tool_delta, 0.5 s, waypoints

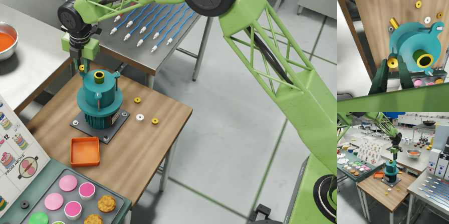R -178 948 901, 0 100 0, 94 0 -33, 23. Base. Camera 1190, 10 78 62, 99 -12 0

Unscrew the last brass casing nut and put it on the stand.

R504502483500500518477 B500500500
